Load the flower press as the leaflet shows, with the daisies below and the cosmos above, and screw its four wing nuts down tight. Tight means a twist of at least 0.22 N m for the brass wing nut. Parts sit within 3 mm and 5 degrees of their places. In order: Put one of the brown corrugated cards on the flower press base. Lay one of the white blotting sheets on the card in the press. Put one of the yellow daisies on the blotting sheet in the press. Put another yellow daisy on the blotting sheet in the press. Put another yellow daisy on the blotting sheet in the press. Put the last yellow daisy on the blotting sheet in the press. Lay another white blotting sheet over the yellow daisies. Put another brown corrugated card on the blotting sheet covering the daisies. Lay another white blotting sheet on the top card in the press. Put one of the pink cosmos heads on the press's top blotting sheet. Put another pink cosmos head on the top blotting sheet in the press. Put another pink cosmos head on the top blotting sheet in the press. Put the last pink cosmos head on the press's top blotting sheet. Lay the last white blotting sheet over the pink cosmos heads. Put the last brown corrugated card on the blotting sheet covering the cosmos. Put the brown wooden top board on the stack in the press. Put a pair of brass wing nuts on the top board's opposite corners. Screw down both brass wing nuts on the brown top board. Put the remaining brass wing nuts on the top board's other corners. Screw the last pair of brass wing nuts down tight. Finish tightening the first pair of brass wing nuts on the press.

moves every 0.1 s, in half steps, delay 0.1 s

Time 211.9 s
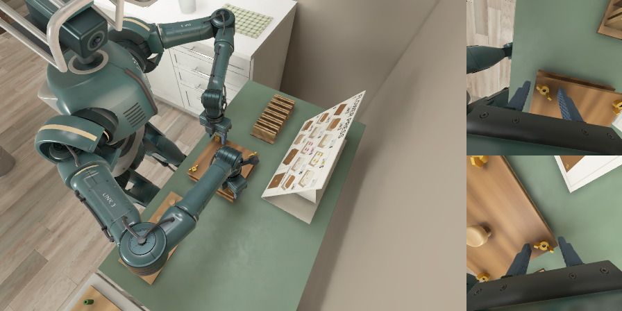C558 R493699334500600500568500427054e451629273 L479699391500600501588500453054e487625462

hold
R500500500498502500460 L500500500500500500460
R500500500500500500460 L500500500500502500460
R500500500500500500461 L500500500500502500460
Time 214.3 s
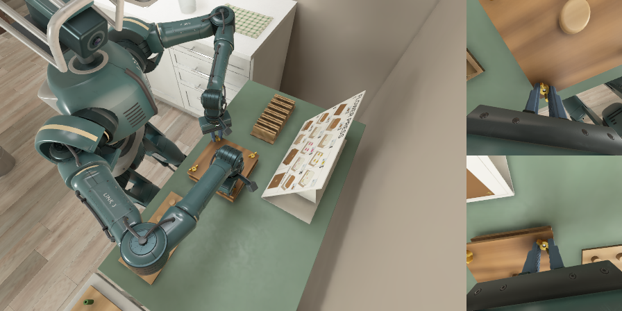C558 R493700334500600500451500413016e451630273 L479699391500600501403501477017e487622461

R501500498500560500500 L500500498500610500500
R501500498500560500500 L500500498500610500500
R501500498500558500500 L500500498500610500500e500496500
R501500498498558500500e502492501 L500500498500608500500
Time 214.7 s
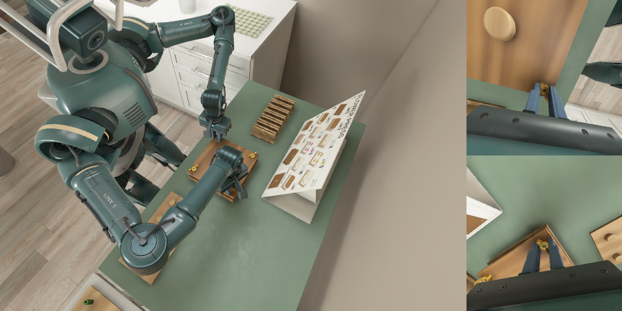C558 R493700334500600500418500442016e451631273 L479699391501600501417500555017e487622461

R501500498498560500500 L500500498500608500500
R501500498500560498500 L500500498500610502500
R500500498500558498500 L500500498500610502500e500496502
R500500498500544500500 L500500498498584500500
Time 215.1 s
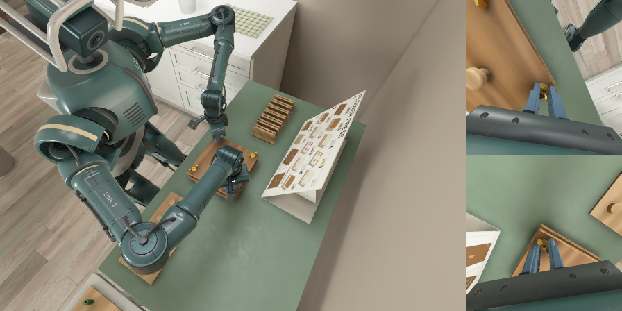C558 R493700334500600500402500483016e451630273 L479699391500600501483499599017e487621460

R500500498500522500500 L500500500498542500500
hold
hold
hold
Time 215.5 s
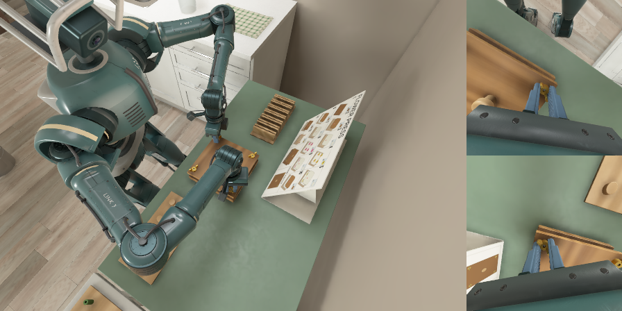C558 R493700334500600500400501503016e451630273 L479699391500600501522499598017e487621461

L500500500500500500510
L500500500500500500507
hold
hold
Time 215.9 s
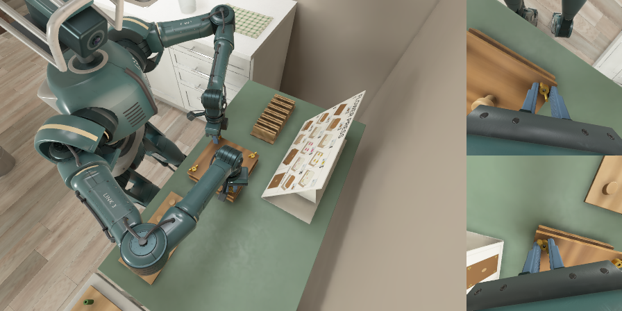C558 R493700334501600500400501503016e451630273 L479699391500600501522499598024e487621461

L500500498500474500530
L500500498500432500500
L500500500502402500500e500496500
L500500500502392500500
